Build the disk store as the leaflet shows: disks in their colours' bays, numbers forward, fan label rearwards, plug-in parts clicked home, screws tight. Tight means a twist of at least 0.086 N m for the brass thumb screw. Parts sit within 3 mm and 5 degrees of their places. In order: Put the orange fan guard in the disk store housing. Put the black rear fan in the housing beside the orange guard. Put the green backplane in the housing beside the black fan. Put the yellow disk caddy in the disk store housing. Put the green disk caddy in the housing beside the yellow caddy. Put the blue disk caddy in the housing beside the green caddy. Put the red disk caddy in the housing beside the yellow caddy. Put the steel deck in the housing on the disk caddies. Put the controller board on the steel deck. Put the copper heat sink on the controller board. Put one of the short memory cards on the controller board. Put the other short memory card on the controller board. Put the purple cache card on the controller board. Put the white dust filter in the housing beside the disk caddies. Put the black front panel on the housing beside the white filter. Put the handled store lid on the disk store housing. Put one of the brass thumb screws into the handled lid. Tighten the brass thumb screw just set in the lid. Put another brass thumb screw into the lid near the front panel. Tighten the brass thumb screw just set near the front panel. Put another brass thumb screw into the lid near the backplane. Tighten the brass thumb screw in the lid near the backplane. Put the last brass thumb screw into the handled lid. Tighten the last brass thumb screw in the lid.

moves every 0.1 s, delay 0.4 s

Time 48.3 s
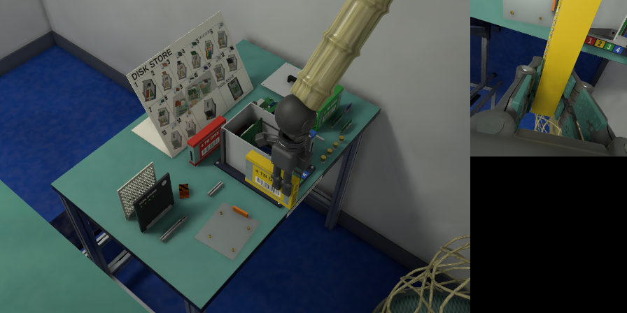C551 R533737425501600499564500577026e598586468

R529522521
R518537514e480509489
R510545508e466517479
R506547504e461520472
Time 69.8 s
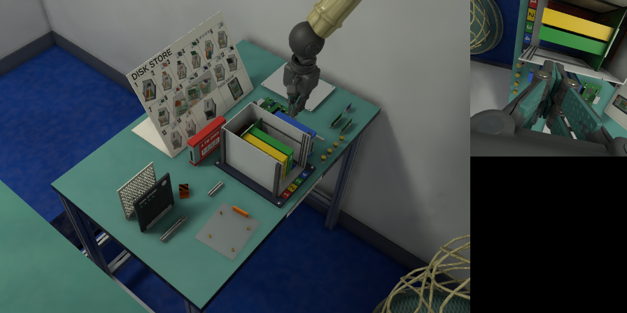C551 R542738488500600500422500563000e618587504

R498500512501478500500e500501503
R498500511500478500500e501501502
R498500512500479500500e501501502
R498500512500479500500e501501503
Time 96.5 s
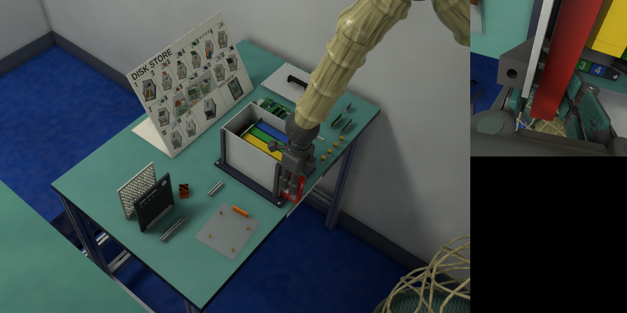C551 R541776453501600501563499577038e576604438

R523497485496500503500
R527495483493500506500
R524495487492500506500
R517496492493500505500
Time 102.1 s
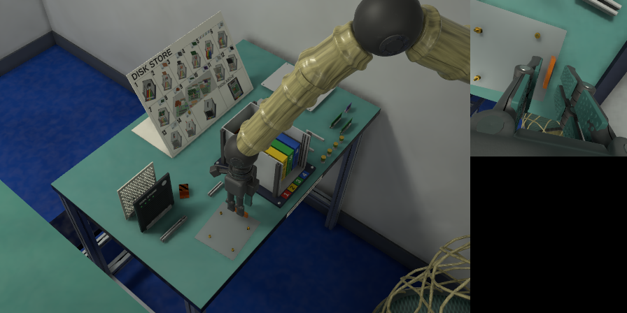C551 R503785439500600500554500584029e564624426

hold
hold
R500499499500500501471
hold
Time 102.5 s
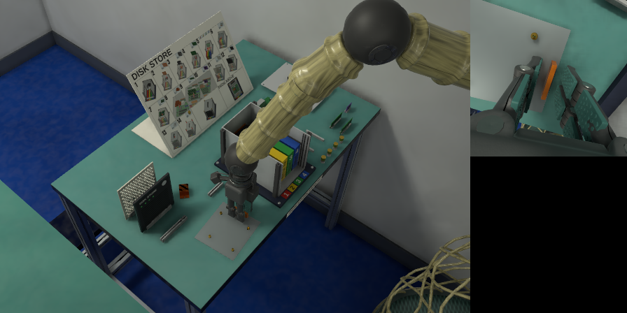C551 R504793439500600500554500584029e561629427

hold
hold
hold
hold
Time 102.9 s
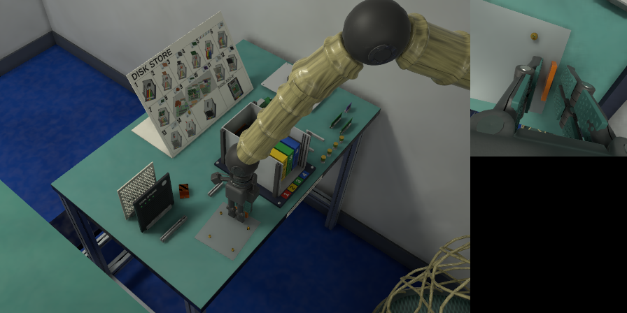C551 R504793439499600500554500584021e561629427

R500491500
R501480501500501500500
R503467503500505500500
R507458505500509501500
R510453509501514502500e524465487
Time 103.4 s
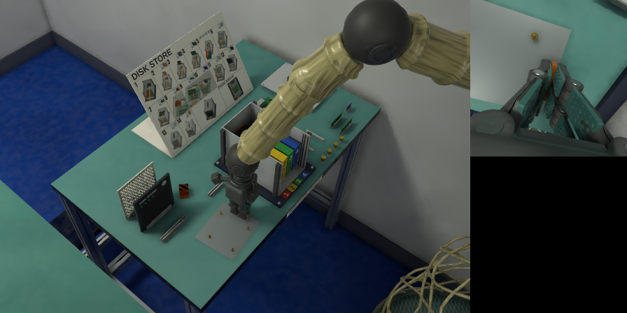C551 R504793439499600500554500584006e561629427

R513452513501519502500e526464490
R513452514501521501500e527464497
R514453515501521501500e528465502
R514453515502521501500e529466502
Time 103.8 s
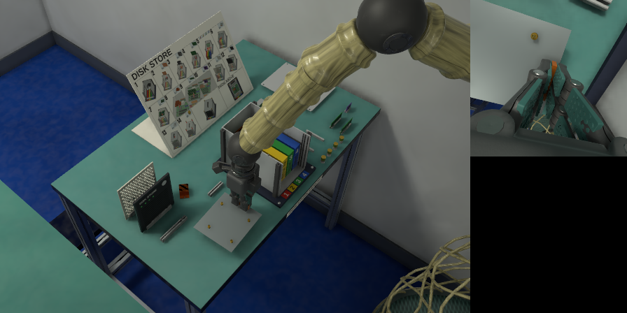C551 R505780441499600501560500580006e567620425

R514454514502521501500e529469500
R515464514502522501500e524476498
R516476516503524501500e518483500
R516486518503525501500e512488501
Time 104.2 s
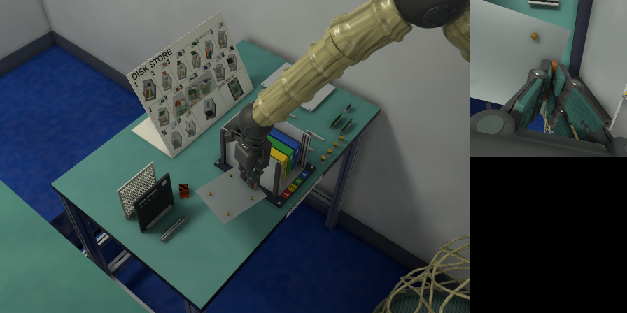C551 R511760447497600504581500558006e579604422

R516491518503525501500e508492502
R517494517503525501500e506494503
R517495517503525500500e505496503
R517496517503525500500e503498500
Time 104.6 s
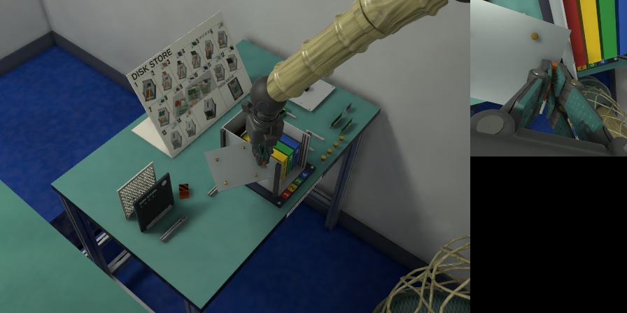C551 R517744453498600509596500528006e589593421

R516496517503525500500e502498499
R517496517503525499500e502498503
R517496517503525499500e501498507
R516501516502523499500e497502502
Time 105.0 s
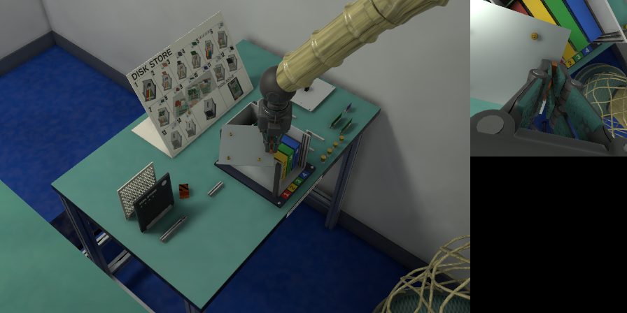C551 R525742461502599514599500489006e592590422

R513507513502520499500e492507496
R507513507502512499500
R502514502
R500509500
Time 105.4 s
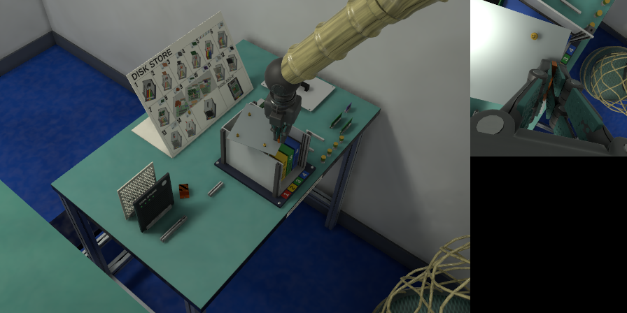C551 R532740469509598516588500452006e593589424

hold
hold
hold
R501507498501499502500
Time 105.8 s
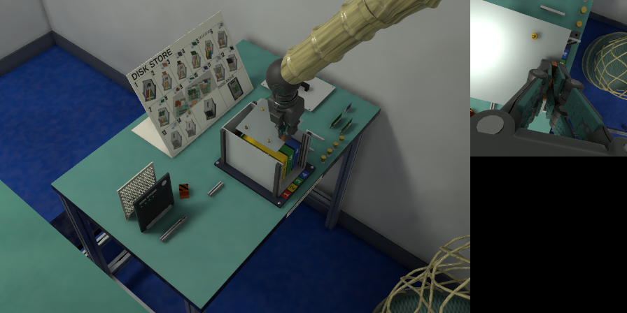C551 R536745472514598516577499436006e589593423

R501515498
R500517497
R498516496500500501500
R499514497498500503500
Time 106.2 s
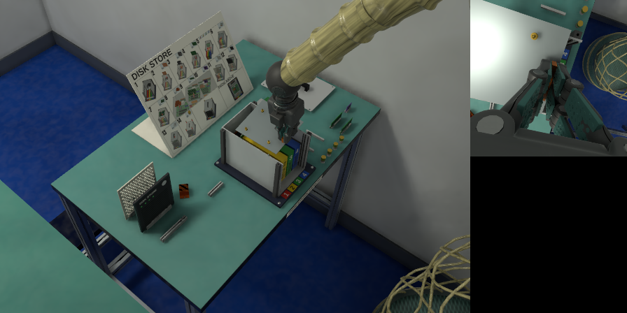C551 R536746472514598516577499437006e588593423

R502511499495500505500
R504508501492500508500
R504506502490500509500
R503506500492500506500
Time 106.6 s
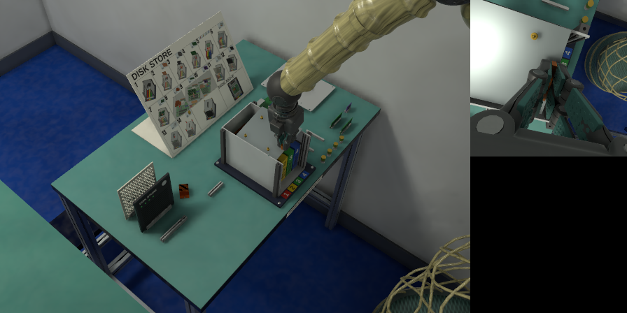C551 R535753471512598516578501437006e585597423

R502507500497500503500
R501508498
R500508498
R501507499
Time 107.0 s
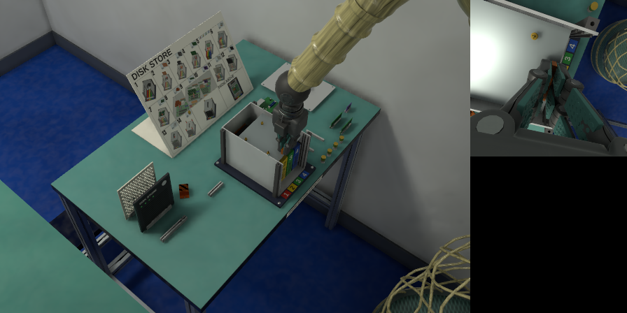C551 R537758471502600505578502437006e586594442

R501507500
R501504500
hold
hold
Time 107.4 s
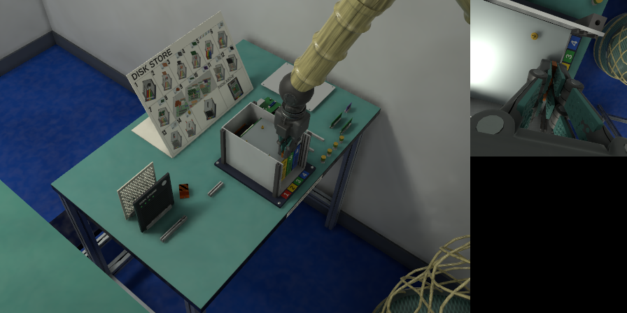C551 R537761471500600503578502437006e584595447

R500501500500500500518
hold
hold
hold
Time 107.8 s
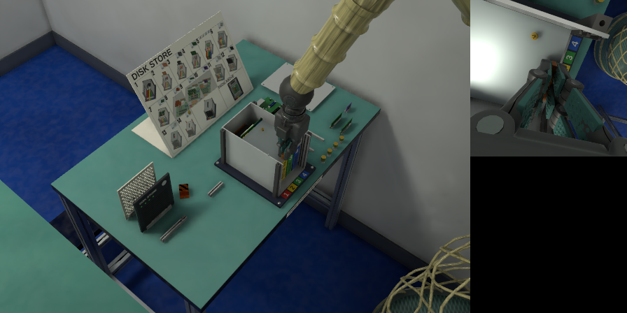C551 R537763471500600503578502437006e583596448

R501498499
R501490499
R500480500
R500470503
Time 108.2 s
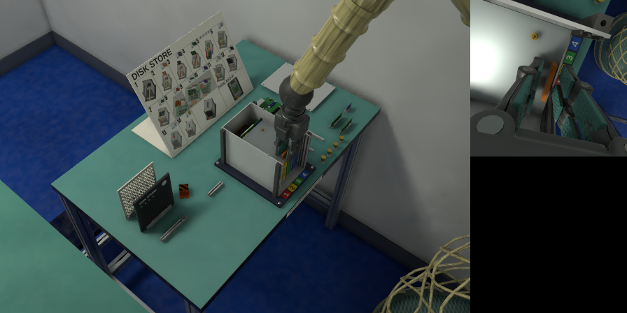C551 R537764471500600502578501437024e583597448

R499466509500500500518
R496470524e518485513
R492477539499500500500e511492526
R489486549e504499531
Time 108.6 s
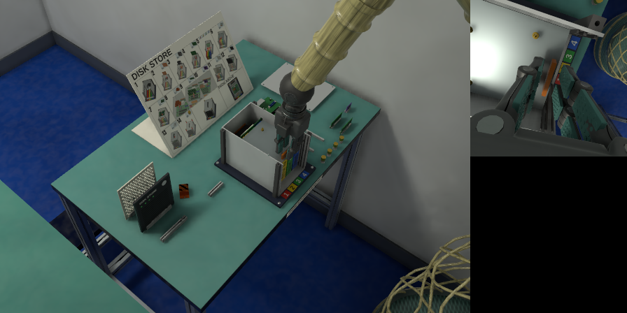C551 R537761471500600502578502437024e586594447

R489492552e499505532
R489496551500501500500e497508533
R489497550e497509532
R489500551e495512532
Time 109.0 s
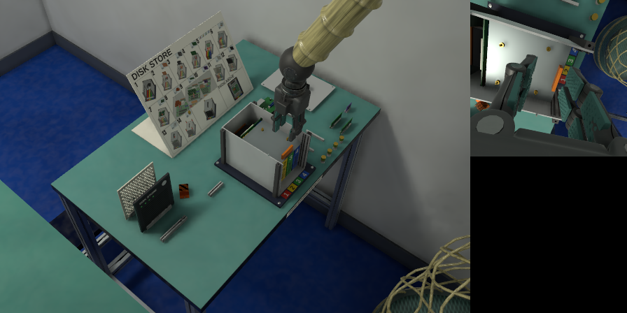C551 R535747481499600502578502437042e593587452

R490506551e493515533
R490518545500501500500e488522533
R491529539e484528532
R492537535e482531531
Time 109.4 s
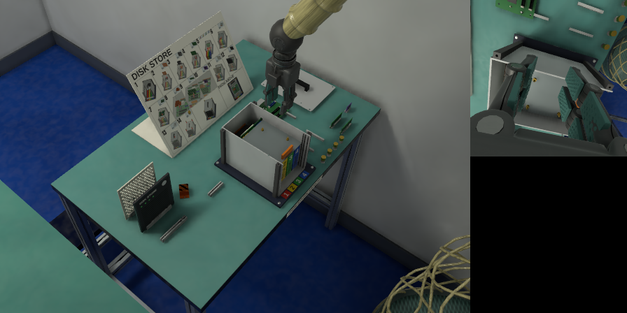C551 R530744504499600501577501436042e593590466

R493540533e482533530
R493541532e483535529
R493540531e486536529
R493538530
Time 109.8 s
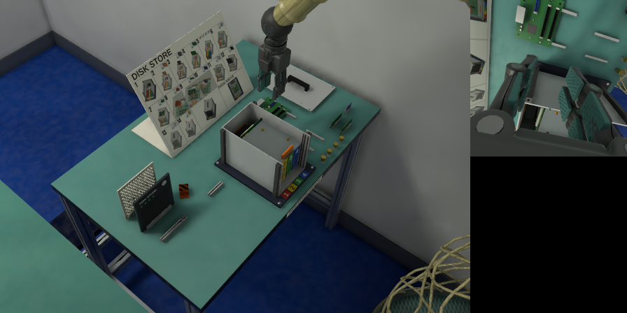C551 R526751524500600500577500436042e588599481

R494535528
R495527521
R497517513500501501500
R498507504
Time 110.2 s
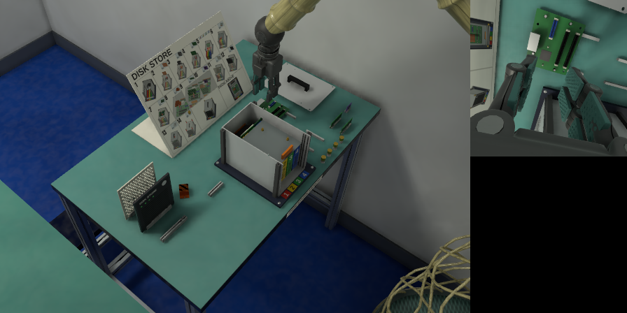C551 R523769539500600500577500436042e581615495

R500501500
hold
R500499499
R500501499
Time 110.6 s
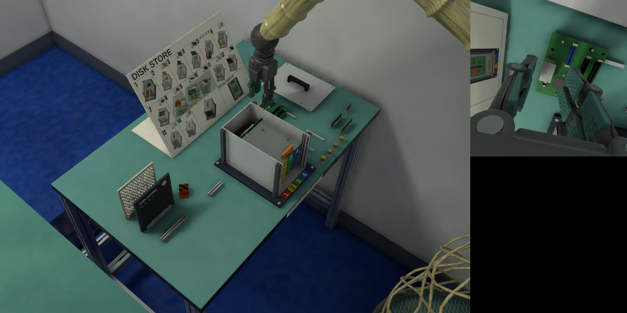C551 R521781549500600500576500435042e577627503

R500507499
R499512498500500499500
R499514498
R500513498
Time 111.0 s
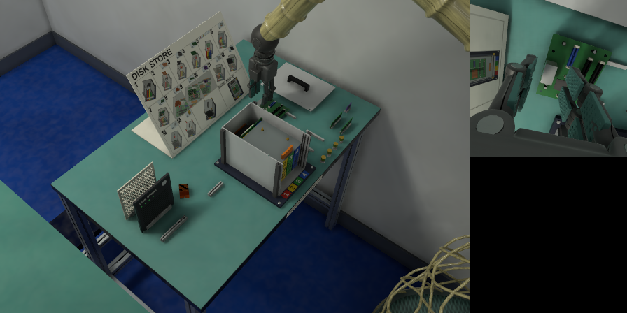C551 R521782549499600500576500435042e577627504

R501507499
hold
hold
R500499499500500500460
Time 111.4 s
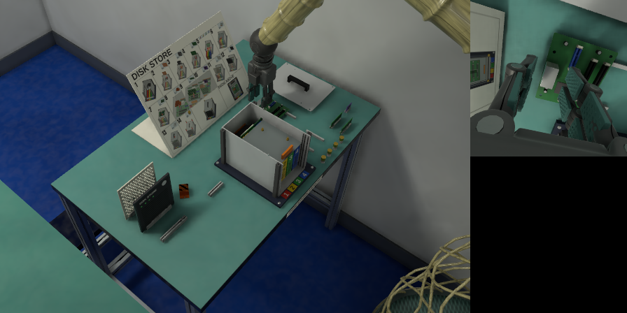C551 R520786548500600500576500435042e575631504

R500500499500500500460
R500500500500500500461
hold
hold
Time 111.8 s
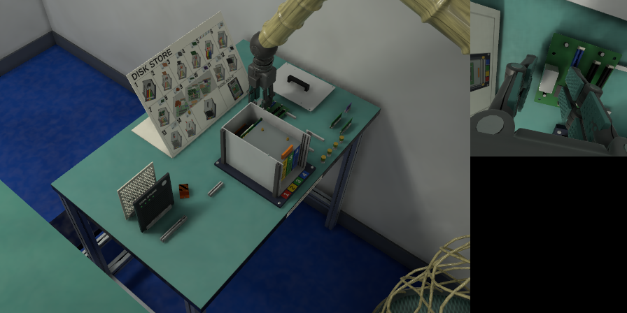C551 R521788548500600500576500435042e575632504

R500499499
hold
hold
R500490500
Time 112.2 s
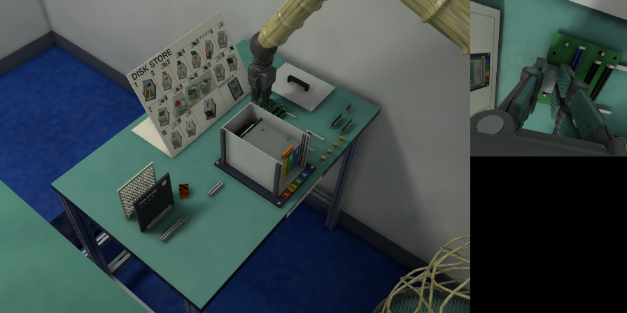C551 R520788548500600500576500435017e575632504

R500479499
R500467494
R501459488
R499454484
R498453481e512466478
R498453480e514467478
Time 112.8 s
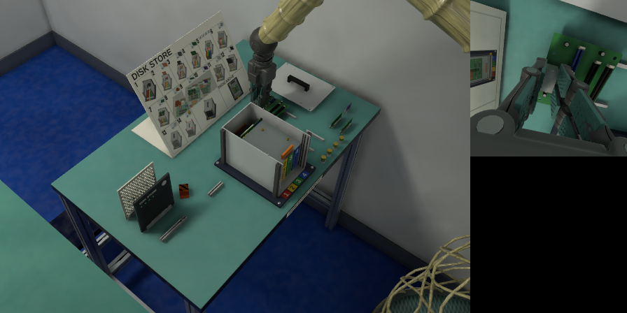C551 R520783548500600500576500435017e576629503

R499454480e515468477
R499454480500499499500e515469477
R499455478
R497467469
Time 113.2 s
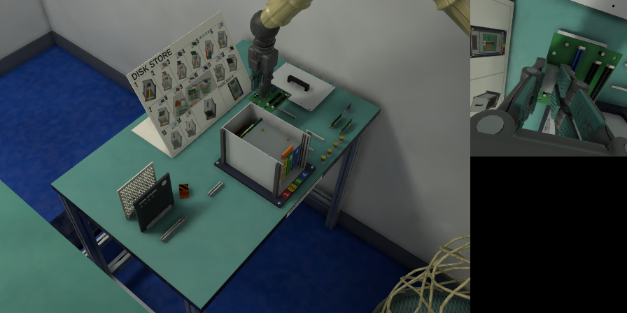C551 R520763541500600500576500435017e581615495

R496481459500500500500
R495492453
R496498450500499500500
R496500450
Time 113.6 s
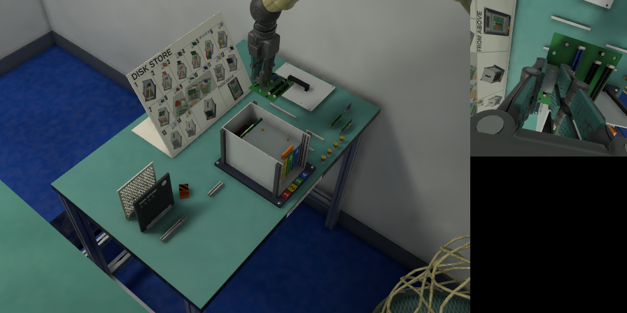C551 R519744532500600500577500436017e587601485

R496500450e500494471
R496503451
R496509455
R497522468
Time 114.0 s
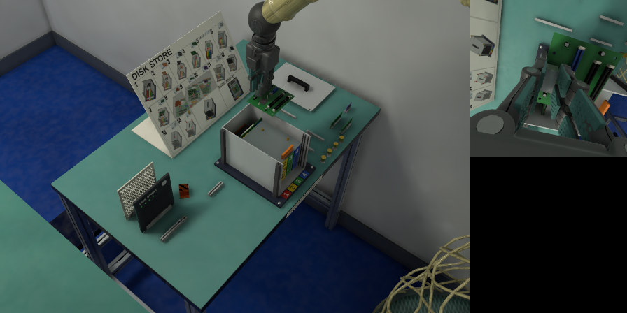C551 R517741511500600501577500436017e588595470

R498533483500499501500
R499531494
R500521500
R501509500
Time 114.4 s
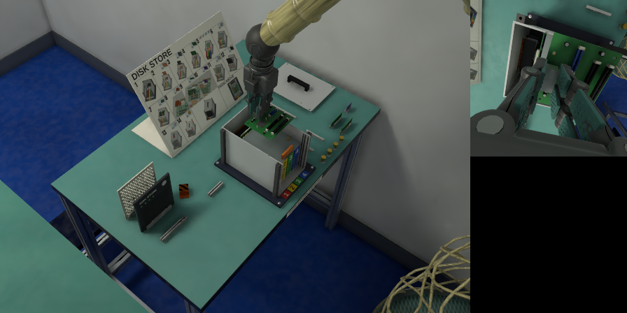C551 R516744491500600501577501436017e586594457

hold
hold
hold
hold
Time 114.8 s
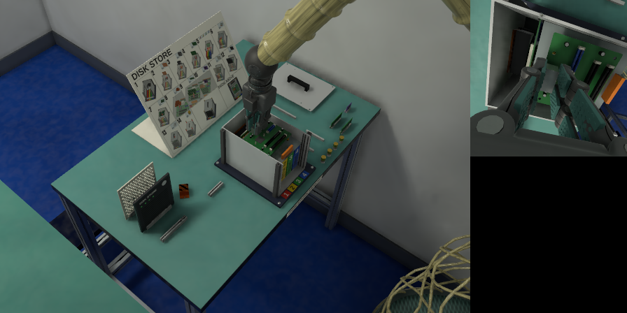C551 R515756489500600501577501437017e580600456

hold
R500500499
R500503499499500499500
R499505500
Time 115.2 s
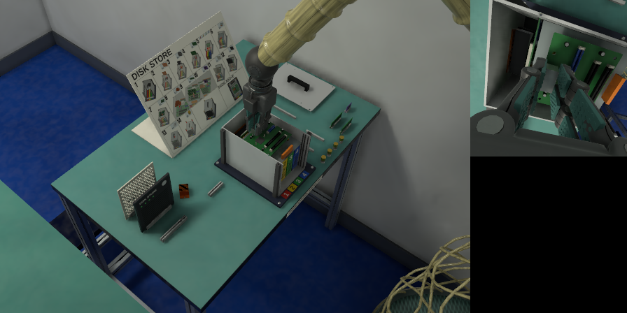C551 R515756488499600501578501437017e580601457

R500506500
R500505499
R500504499
R500505500
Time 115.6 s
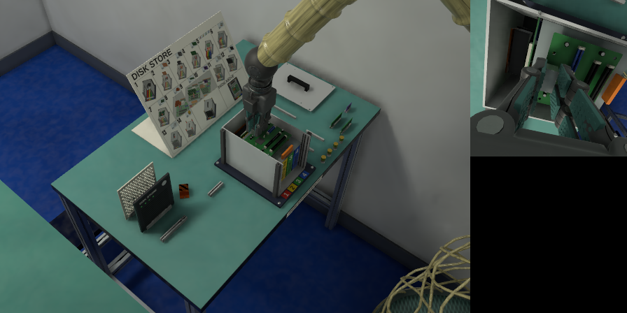C551 R515757488500600500578500437017e580601457

R500504500
R500502500
hold
hold
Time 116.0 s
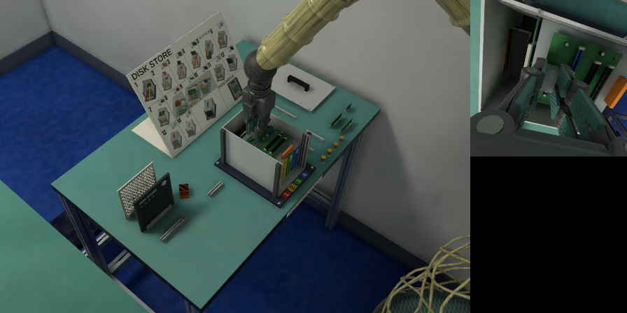C551 R515759488500600500578500437017e578603458

R500500500
hold
hold
hold
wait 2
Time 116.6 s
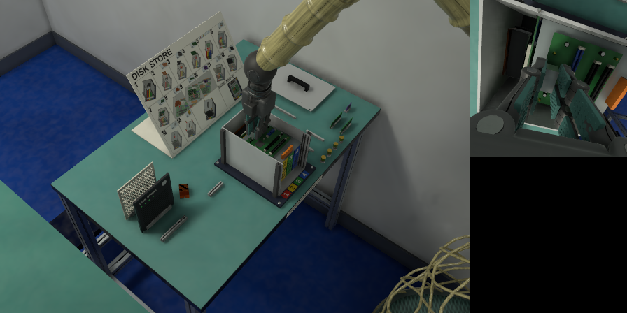C551 R515760488500600500578500437017e578603458

hold
hold
R500500500500500500514
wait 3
R500498499
R500491499
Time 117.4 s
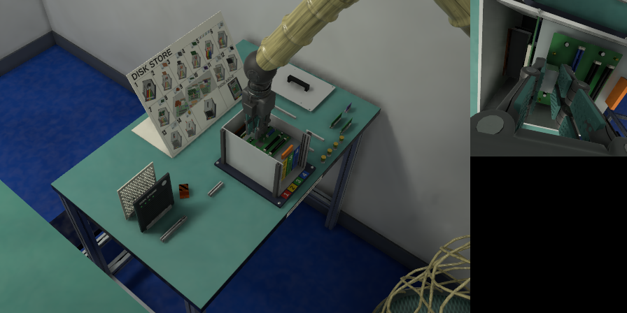C551 R515760488500600500578500437026e578603458

R500482499
R498474498500496500500
R494471496500491500521
R488477492500483500500
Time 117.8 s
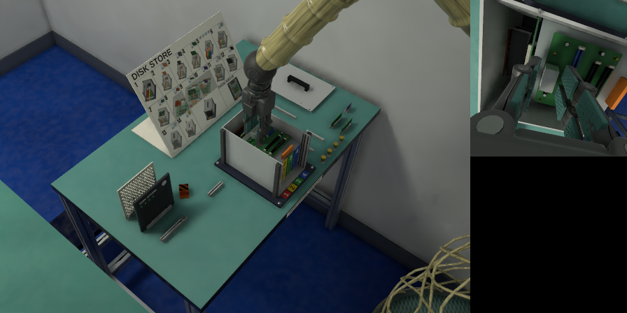C551 R515759488500600500578500437032e578603458

R483487489500476500500
R480494489500474500500
R480497489500474500500
R481499489501473500500
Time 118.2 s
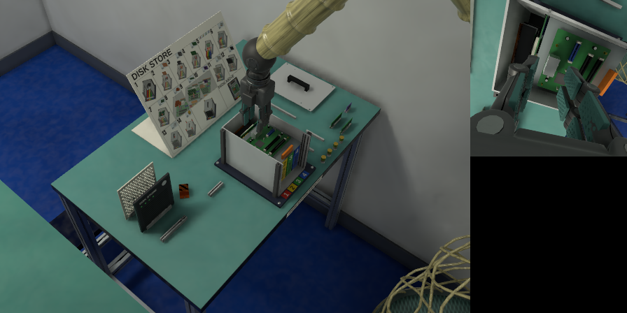C551 R513748487500600500583500445048e583598456

R481500488501473500500e495508513
R481500488500474500500e495509516
R480500489499474500500
R480500489500473500500
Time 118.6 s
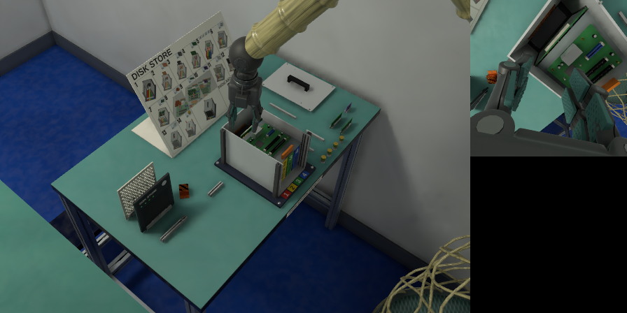C551 R505746482500600500598500481053e583598459

R481500488500473501500
R481500488500474501500
R481500489500474500500
R481507489500474500500
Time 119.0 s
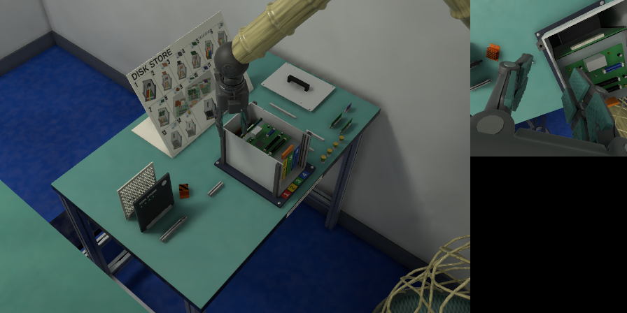C551 R496746477500600500598500522053e581602465

R480516488500473500500
R480526488500473500500
R481533489500474501500
R481536489500474501500
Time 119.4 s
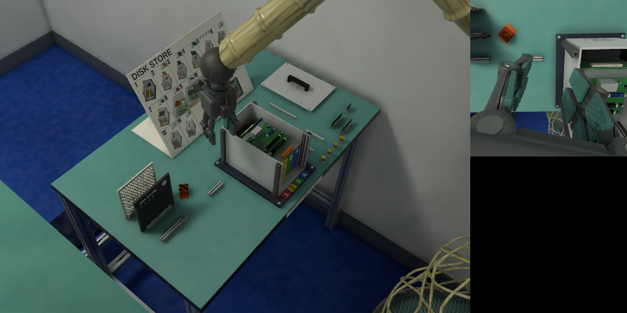C551 R488746472500600500581500559053e577606469

R481536488500473500500e480538510
R481537488500473500500
R481537489500474501500
R481536489500475501500
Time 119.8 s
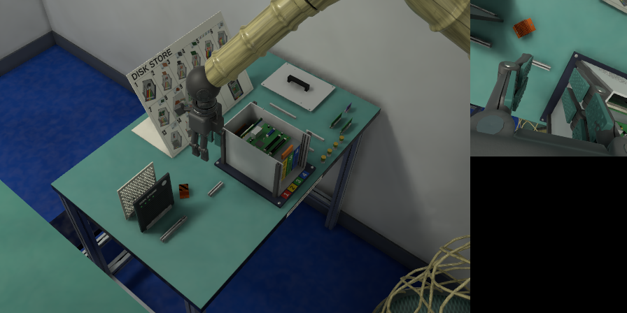C551 R479758467500600500551500586053e570618473

R482534490500476501500
R486527492500481501500
R491518494500487501500
R496508497500493501500
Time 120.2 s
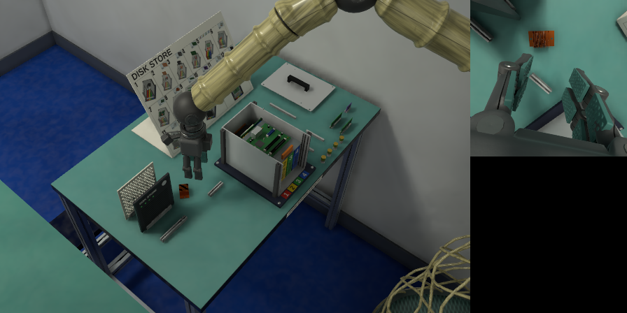C551 R470774462501600500512500599053e561635476

hold
hold
hold
R500507499500501500500
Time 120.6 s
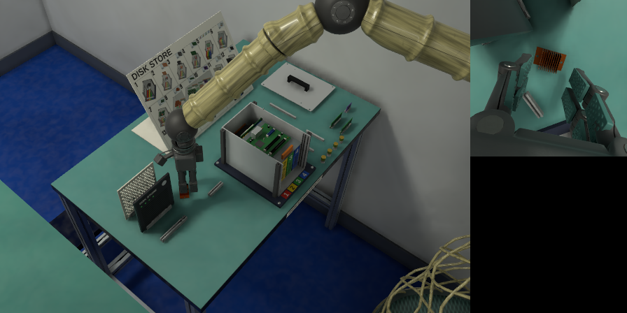C551 R465785459501600500487500599053e556649476

R500514498
R501516498
R501514499
hold
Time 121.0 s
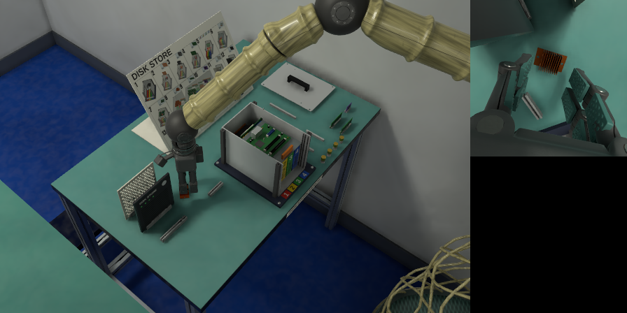C551 R465785459500600500486500599053e556650476

R500502499
R500499499500500500460
R500500500500500499460
R500500500500500500460
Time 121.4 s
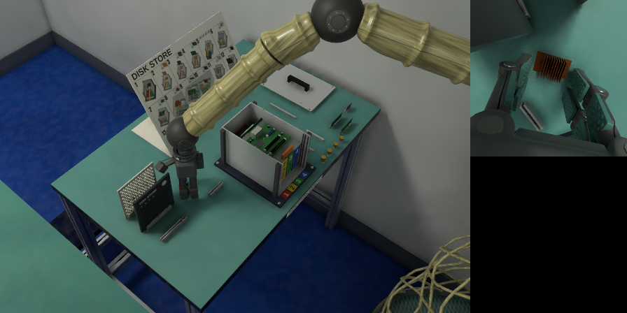C551 R465792459500600500487500599053e554654475

R500500500500500500471
hold
hold
R500491500
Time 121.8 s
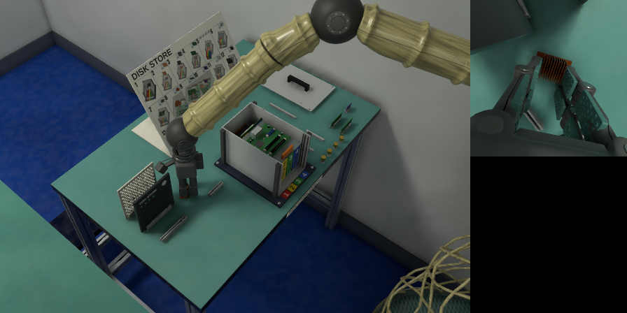C551 R465792459501600500487500599027e554654475

R501480500500501500500
R507468502500504500500e510473506
R516461504500506500500e515463509
R523459507500509500500e519456508
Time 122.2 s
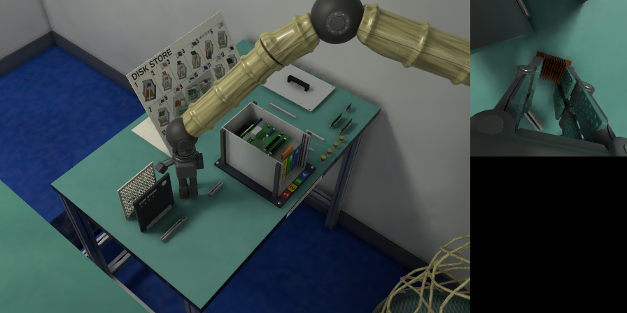C551 R465791459501600500487500599027e554654475

R529460509500512499500e522454507
R531461509500513499500
R531461510500513499500
R531460510500513499500
